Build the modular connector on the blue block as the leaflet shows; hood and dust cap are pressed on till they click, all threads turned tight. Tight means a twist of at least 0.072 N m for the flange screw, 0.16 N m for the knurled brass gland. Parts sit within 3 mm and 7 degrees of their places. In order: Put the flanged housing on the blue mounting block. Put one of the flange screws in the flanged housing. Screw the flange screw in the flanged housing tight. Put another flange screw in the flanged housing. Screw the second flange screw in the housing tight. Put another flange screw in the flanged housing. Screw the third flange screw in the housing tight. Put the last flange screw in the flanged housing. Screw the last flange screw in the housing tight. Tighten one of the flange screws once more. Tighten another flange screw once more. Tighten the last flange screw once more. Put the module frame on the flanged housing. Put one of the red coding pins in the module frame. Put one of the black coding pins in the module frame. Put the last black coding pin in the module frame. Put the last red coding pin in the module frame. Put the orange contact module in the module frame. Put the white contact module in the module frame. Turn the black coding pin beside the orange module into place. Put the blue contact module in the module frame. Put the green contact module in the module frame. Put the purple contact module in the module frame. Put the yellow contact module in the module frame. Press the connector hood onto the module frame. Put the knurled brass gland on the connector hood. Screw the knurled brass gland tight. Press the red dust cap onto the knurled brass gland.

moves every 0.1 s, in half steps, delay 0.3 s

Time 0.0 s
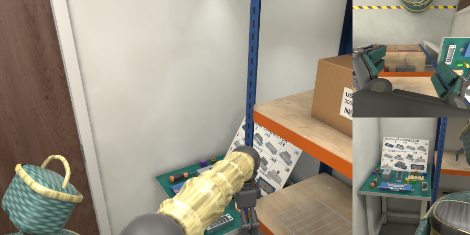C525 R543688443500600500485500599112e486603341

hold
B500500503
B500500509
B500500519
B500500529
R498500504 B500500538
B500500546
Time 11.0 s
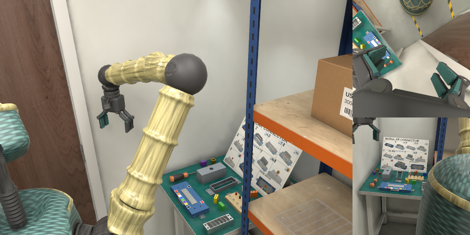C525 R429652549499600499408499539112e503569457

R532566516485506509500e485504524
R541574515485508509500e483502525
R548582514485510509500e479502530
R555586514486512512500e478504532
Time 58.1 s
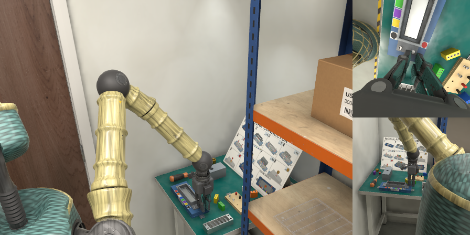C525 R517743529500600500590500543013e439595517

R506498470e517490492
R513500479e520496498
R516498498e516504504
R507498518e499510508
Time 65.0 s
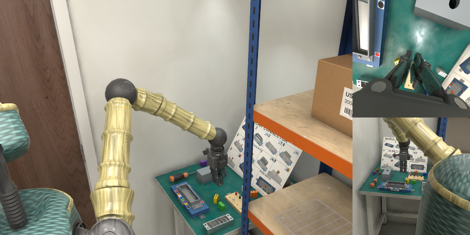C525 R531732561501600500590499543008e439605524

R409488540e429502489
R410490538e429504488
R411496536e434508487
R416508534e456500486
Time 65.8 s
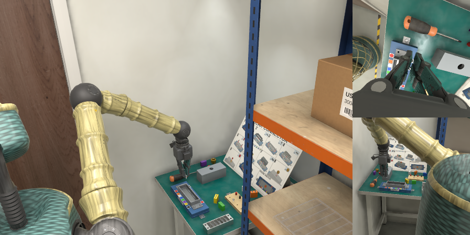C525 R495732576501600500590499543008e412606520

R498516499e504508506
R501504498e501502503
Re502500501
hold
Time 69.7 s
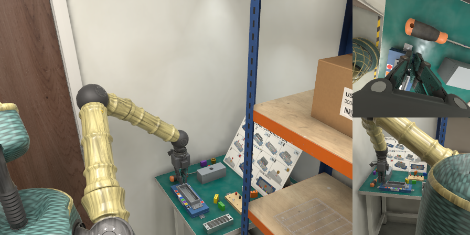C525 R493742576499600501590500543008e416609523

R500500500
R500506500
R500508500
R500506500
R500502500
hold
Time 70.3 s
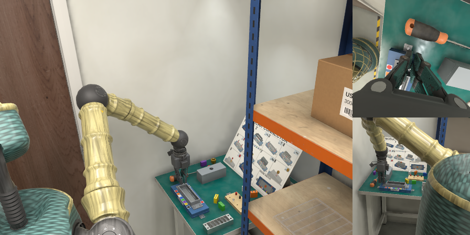C525 R493743576500600501590500543008e416609523

hold
R500502500500500500510
R500502500500500500504
R500500500
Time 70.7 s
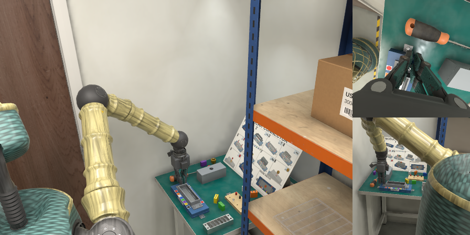C525 R493744576500600501590500543008e416609523

hold
R500500500
hold
hold
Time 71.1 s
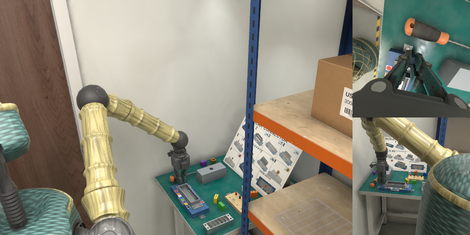C525 R493744576500600501590500543012e416610523

R500502500
R500504500
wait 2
R497502488
R495500481
R507500488502500501500
R514500502
R506500518
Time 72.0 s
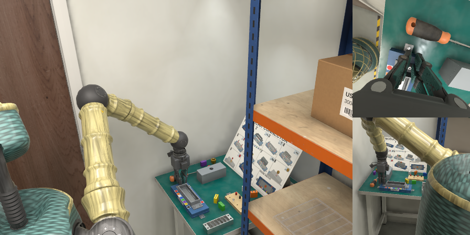C525 R493744575500600501590500543013e416609523

R493500527
R485500520
R483500499e480500496
R491500479e488494493
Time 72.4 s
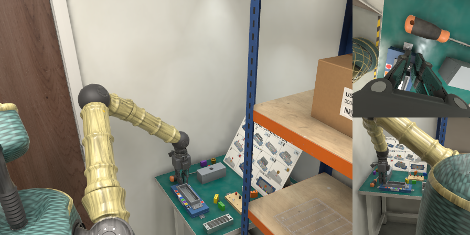C525 R493744577499600501590501543013e417610524

R504500471
R515500476
R518500493
R508500517
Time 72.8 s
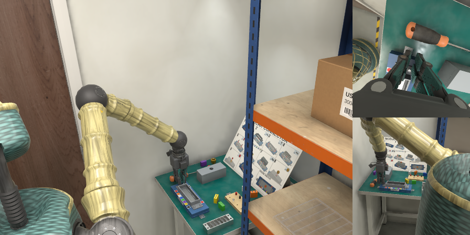C525 R493744576500600502590499544013e416608523

R493502527
R483500519
R482500501
R491500481
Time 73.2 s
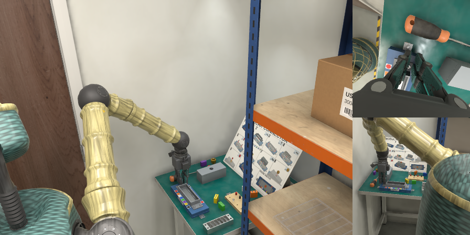C525 R493744577499600501590501543012e417610524

R504500471
R515500476
R518500494
R507500518
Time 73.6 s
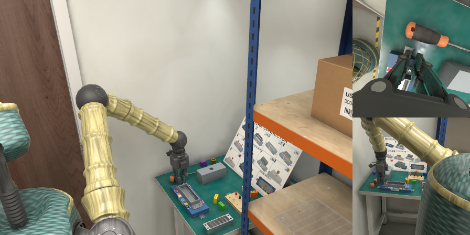C525 R492744577500600502590499544013e416609523

R493502527e490518509
R485500520
R481500499
R491500481
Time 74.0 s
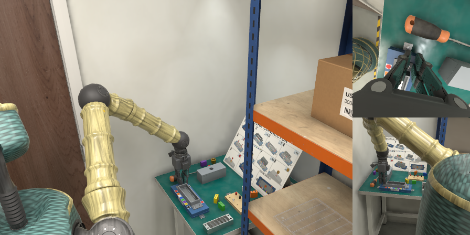C525 R494744576499600501590501543013e418609523

R504500471
R515500476
R517500496
R507500518
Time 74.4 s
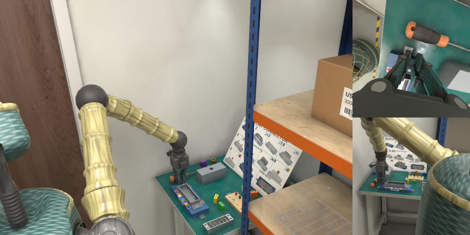C525 R493744576500600502590499544013e416608523

R493502527
R483502519
R481502499
R491500479
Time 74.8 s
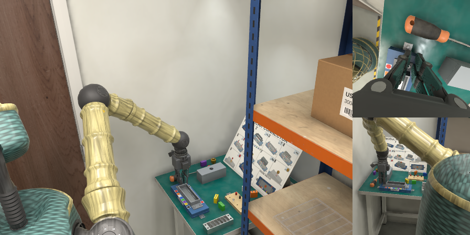C525 R493743577499600501590501543012e417610524

R504500471e502492496
R515500476
R518500493
R508500517
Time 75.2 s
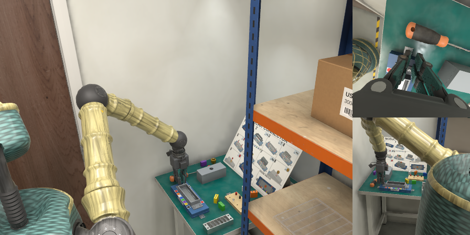C525 R492744577500600502590499544014e416609523

R493502527
R483500519
R482502501
R491500481
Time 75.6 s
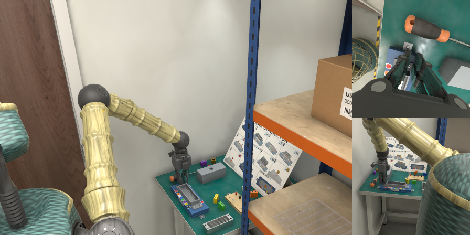C525 R493743577499600501590501543012e417610524

R504500471
R515500476
R516502498
R507500518
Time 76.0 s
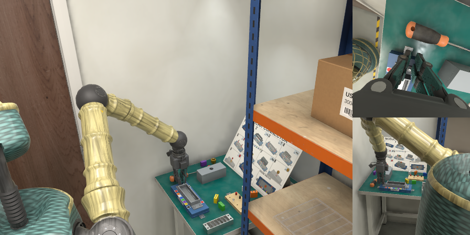C525 R493744575500600502590499544013e416608523

R495500528e492518509
R496500524
hold
hold
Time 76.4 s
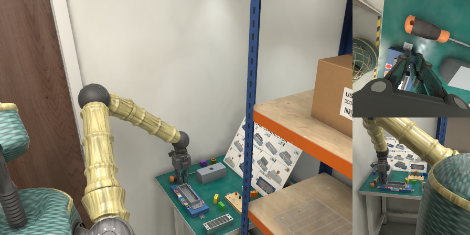C525 R494744576499600501590501543013e418609523

hold
R493500497501498498500
R485500489
R492500477
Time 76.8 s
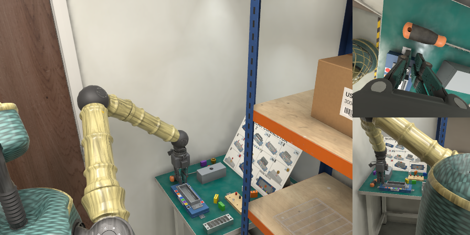C525 R493744578499600501590501543013e417610524

R506500470
R514500478
R516500498
R507500520
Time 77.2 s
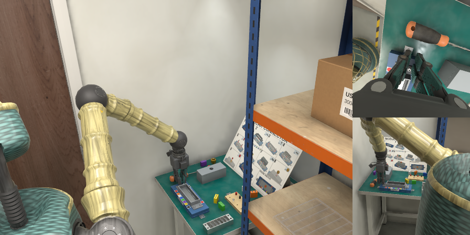C525 R493744576500600502590499544013e415609523

R493500527
R485500520
R483500499
R491500481
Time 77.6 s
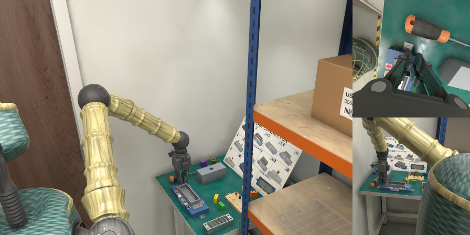C525 R494744576499600500590501544013e418609524

R504500471
R513500479e511498500
R515500500e512508507
R507500518e505512509
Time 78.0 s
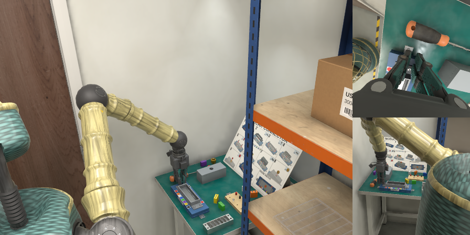C525 R493744575500600501590499544013e416608523

R493500527e495512507
R484500517e487506501
R481500499e483496493
R491500481e492490492
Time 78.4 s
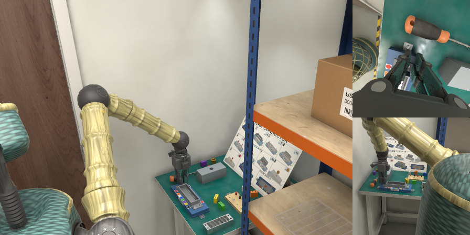C525 R493744577499600500590501543012e417610524

R505500472e505488493
R513500479e515494500
R516500498e517504507
R507500518e507510509
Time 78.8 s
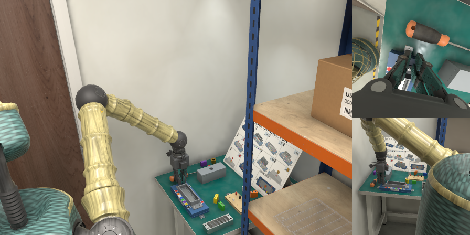C525 R493744575500600501590499544013e416609523

R493500527e495512507
R484500517e487506499
R481500499e483498493
R491500481
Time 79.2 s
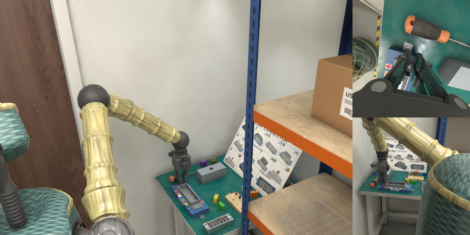C525 R493744577499600500590501544012e417610524

R504500471
R514500478
R517500496
R507500518
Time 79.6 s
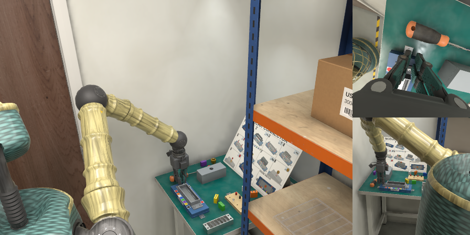C525 R493744575500600502590499544013e416609523

R493500527
R483500519
R481500499
R491500481
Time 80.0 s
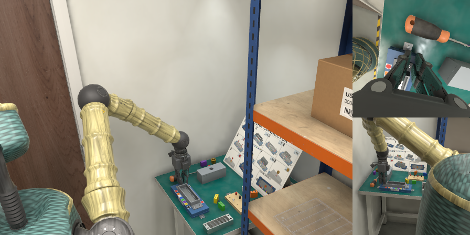C525 R494744576499600500590501544013e417609524

R505500472
R519500480
R523500501e517510511
R513500521
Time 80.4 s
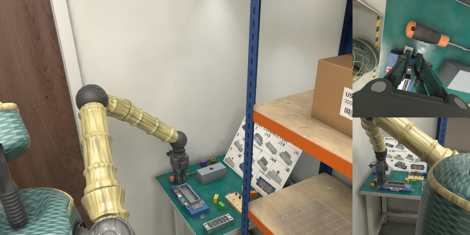C525 R493744575500600502590499544013e416608523

R501500533
R504500528
R507500514
R501500503
